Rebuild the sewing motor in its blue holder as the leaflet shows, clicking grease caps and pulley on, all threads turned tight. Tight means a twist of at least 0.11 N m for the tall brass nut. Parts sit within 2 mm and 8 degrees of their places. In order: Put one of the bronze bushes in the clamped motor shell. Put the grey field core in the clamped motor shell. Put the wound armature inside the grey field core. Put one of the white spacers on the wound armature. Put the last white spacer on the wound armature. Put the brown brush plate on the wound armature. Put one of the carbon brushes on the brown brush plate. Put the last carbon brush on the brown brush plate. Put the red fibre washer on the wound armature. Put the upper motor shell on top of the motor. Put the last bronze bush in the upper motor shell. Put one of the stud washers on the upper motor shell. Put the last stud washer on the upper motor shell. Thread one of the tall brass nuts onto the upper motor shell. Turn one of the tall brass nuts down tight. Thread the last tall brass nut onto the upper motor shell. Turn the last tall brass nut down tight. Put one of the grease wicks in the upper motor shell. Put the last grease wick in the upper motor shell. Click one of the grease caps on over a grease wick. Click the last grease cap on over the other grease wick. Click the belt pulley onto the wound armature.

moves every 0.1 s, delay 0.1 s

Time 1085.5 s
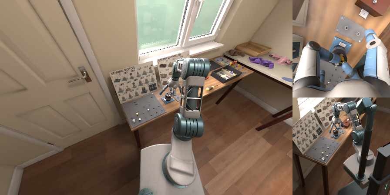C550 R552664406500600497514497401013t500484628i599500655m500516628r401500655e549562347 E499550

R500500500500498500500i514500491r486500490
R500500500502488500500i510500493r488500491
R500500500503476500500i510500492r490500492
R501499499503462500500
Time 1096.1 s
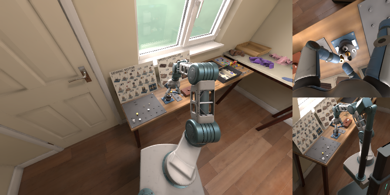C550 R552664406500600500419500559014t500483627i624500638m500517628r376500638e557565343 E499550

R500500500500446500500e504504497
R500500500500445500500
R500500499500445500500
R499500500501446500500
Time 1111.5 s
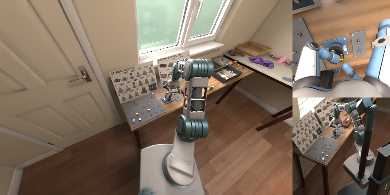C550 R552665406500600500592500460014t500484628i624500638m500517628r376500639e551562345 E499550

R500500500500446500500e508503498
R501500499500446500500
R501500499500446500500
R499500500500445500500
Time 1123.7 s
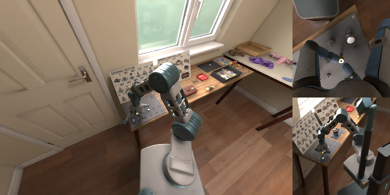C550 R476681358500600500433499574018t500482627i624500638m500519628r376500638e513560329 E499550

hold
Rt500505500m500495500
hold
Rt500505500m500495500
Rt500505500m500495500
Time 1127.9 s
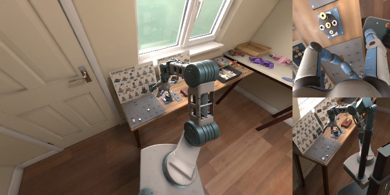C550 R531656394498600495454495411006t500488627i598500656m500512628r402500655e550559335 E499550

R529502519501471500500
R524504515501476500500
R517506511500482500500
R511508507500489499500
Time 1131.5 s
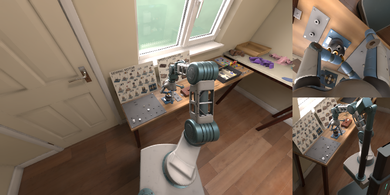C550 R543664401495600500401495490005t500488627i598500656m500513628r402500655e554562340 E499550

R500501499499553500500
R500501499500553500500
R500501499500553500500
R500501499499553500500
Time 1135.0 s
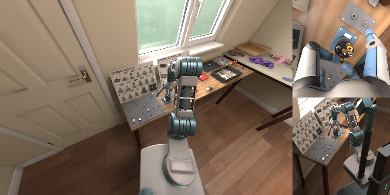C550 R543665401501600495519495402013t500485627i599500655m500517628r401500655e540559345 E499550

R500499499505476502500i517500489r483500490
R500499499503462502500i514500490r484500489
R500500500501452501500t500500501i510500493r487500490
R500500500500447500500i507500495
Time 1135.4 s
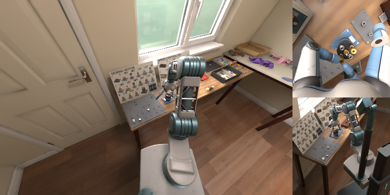C550 R543665402500600500558500418014t500484627i616500644m500517628r383500644e541558343 E499550

R500500500501446500500i505500496r495500496
R500500500500446500500i504500496
R501500500500446500500e510502499
R500500500500446501500r499500499
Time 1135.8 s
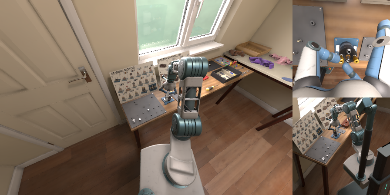C550 R543665402500600500599500485014t500484628i622500639m500517628r377500639e543558342 E499550

R501500499500447501500
R499500500500447500500
R499500500500446500500i500500501
R501500500500446500500
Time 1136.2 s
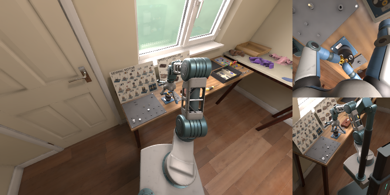C550 R543665401500600500574500568014t500484628i624500638m500517628r376500638e547559342 E499550

R501500500500446500500i501500500
R500500500500446500500
R500500500500447501500
R500500500500447501500
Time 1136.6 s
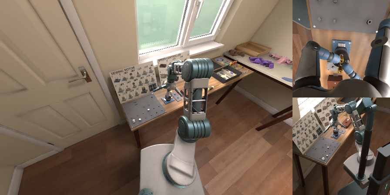C550 R543665401500600500512500599014t500484628i624500638m500517628r376500638e548560342 E499550

R500500500500446500500
R499500500500446500500
R499500500500446500500
R501500500500447500500
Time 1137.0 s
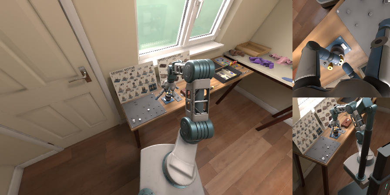C550 R543665401500600500430500571014t500484628i625500638m500517628r376500638e551561341 E499550

R500500500501447500500
R500500500501446500500
R500500500500446500500
R500500500500446500500
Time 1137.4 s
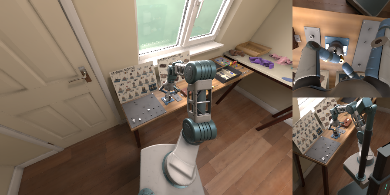C550 R543665401500600500400500509014t500484628i625500638m500517628r376500638e552561341 E499550

R500500500500446500500e506505498
R500499500500447500500
R501500500500447500500
R499500500500446500500
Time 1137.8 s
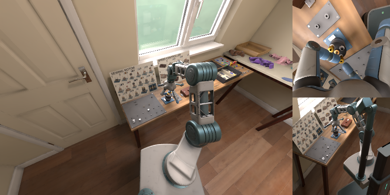C550 R543665402500600500424500435014t500484628i625500638m500517628r376500638e553563341 E499550

R500500500500448500500
R500500500500457501500
R500500500500468501500
R500500500501483500500
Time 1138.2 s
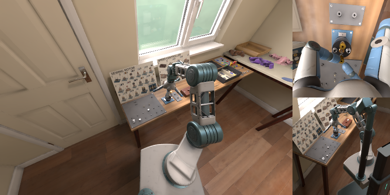C550 R543665401500600499483499401014t500484628i625500638m500517628r376500638e554564340 E499550

hold
R500500500500500500500
hold
hold
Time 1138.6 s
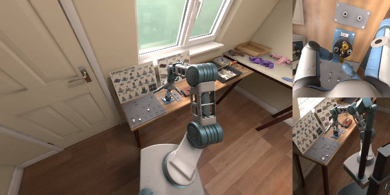C550 R543665401500600500493500400014t500484628i625500638m500517628r376500638e554564340 E499550

Rt500505500m500495500
R500500499500501500500
Rt500505500m500495500
R500500499500503500500t500501499m500499499
R500500499500513500500t500502497i498500502m500497497r501500501
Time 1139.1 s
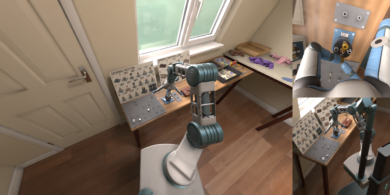C550 R543665401500600500491500400007t500488629i625500638m500513628r376500638e555564340 E499550

R500501499500524500500i496500503r503500503
R500501500500538500500t500503498i495500504r504500504
R500500500500548500500i495500505m500497498r504500504
R500500500500553500500t500504498i493500505m500496497r504500503
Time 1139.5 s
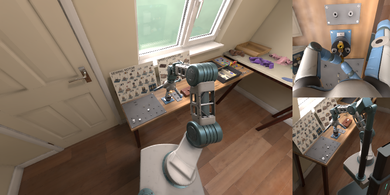C550 R543665401500600500459500409006t500487628i621500641m500513627r379500641e554564340 E499550

R500500499500554500500t500504497i493500505m500495496r504500503
R500500499499554500500i493500505r504500503
R499501500499553500500t500504496i493500505m500494495r507500505
R499500500500553500500e498500501
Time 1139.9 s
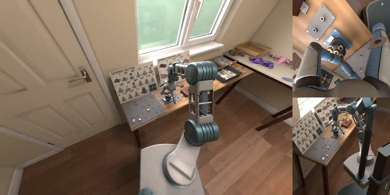C550 R543665401499600500403499475006t500488628i612500647m500513628r384500645e552562341 E499550

R499500500500553500500t500505496i493500504r507500505
R500500500500554500500i493500504m500493494r507500505
R499500500500554500500t500506495i493500504r507500504
R499500500500553500500i493500503r504500502
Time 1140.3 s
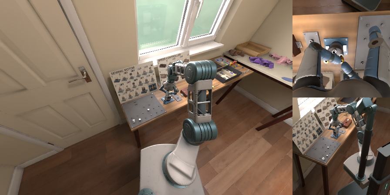C550 R543665401500600501414499552006t500488628i604500652m500513627r393500651e551561341 E499550

R499500500499553500500
R499500500499554500500i496500502m500492493r504500502
R500500500500554500500r505500503
R500500500500553500500
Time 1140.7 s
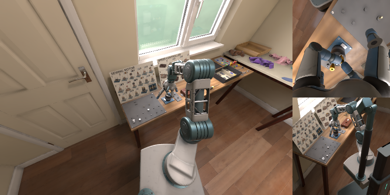C550 R543665401500600500477500597006t500488628i598500655m500513627r397500653e549560341 E499550

R500500500500553500500
R500500500499554500500
R500500500499554500500e497499501
R500500500500554499500
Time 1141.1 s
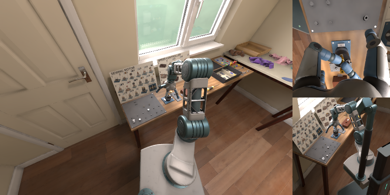C550 R543665401500600500554500584006t500488628i598500656m500513627r400500655e547559342 E499550

R500500500500553499500
R500500500500554500500
R500500500500554500500
R500500500500553500500
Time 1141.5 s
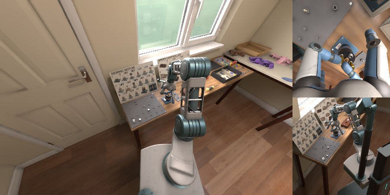C550 R543665401500600500595500530006t500488628i598500656m500513627r400500655e546559342 E499550

R500500500500553500500
R500500500500554500500e497499500
R500500500500554500500
R500500500500553500500
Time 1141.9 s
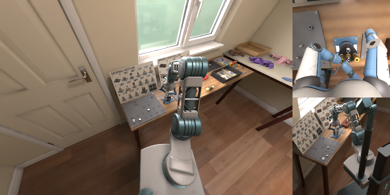C550 R543665401500600500583500444006t500488628i598500656m500513627r400500655e543558342 E499550

R500500500500552499500
R500500500500543499500
R500500500500532500500
R500500500500517500500
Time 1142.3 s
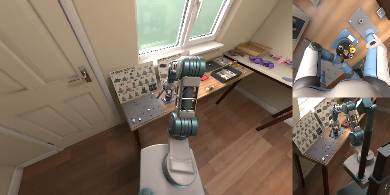C550 R543665401500600500529500404006t500488628i598500656m500513627r400500655e541558343 E499550

R500500500500506500500
hold
hold
Rt500504496m500494495
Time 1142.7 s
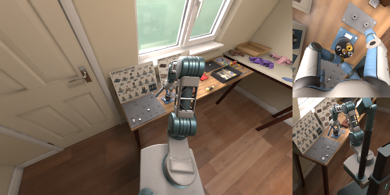C550 R543665401500600500519500402006t500488628i598500656m500513627r401500655e540558343 E499550

Rt500501499m500498499
Rt500499500m500501500
Rt500497500m500504500
Rt500496500
Ri506500497m500502500r494500497
R500500500500498500500i515500492r486500492
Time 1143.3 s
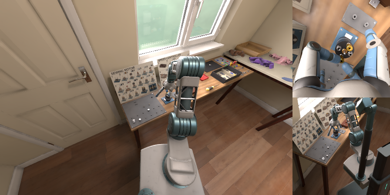C550 R543665401500600500519500402013t500484628i599500655m500516628r399500655e540558343 E499550

R500499500500488500500i515500491r483500488
R500499500500476500500i514500490r486500490
R500499500500462500500i512500491r490500492
R500500500500452500500i510500492r494500495
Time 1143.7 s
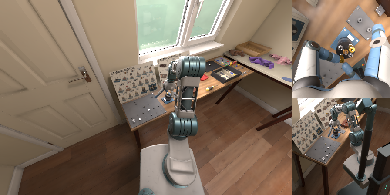C550 R543665401500600500543500410014t500484628i615500646m500516628r383500644e541558343 E499550

R500500500500447500500i507500494r495500495
R500500500500446500500r496500496e510501498
R500500499500446501500i502500498
R501500499500446501500
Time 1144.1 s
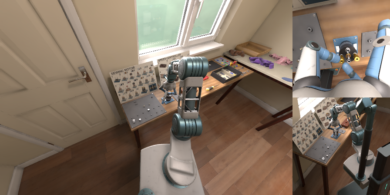C550 R543665401500600500597500475014t500484628i623500639m500516628r377500638e545558342 E499550

R500500500500446500500
R500500500500447500500
R501500500500447500500
R500500500500446501500
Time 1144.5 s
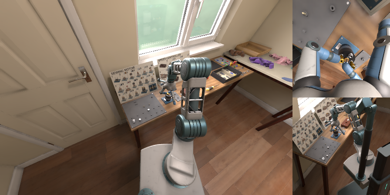C550 R543665401500600500590500543014t500484628i624500638m500516628r376500638e546559342 E499550

R499500500500446501500
R500500500500446500500
R500500500501446500500
R500500500500447500500
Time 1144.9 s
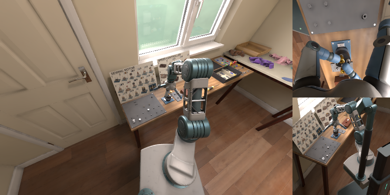C550 R543665401500600500531500595014t500484628i624500638m500516628r376500638e548559342 E499550

R500500500500447500500
R500500500500446500500
R500499500500446500500
R500499500500446500500
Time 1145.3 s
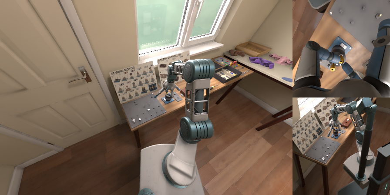C550 R543664401500600500445500583014t500484628i624500638m500516628r376500638e550560341 E499550

R500500500500447500500
R500500500500447500500
R500500500500446500500
R500500500500446500500
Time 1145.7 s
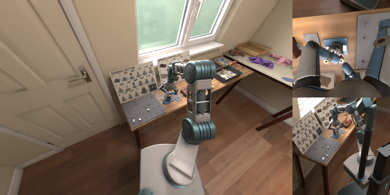C550 R543664401500600500404500529014t500484628i624500638m500516628r376500638e551561341 E499550

R500500500500446500500
R500500500501447500500e506504497
R500500500500447500500
R501500499500446500500
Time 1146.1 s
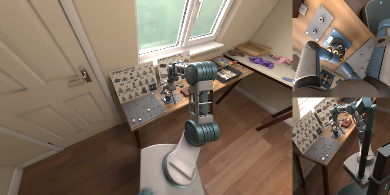C550 R543665401500600500413500451014t500484628i624500638m500516628r376500638e553563340 E499550

R499500500500446500500
R500500500500448500500
R500500500500457500500
R500500500500468501500
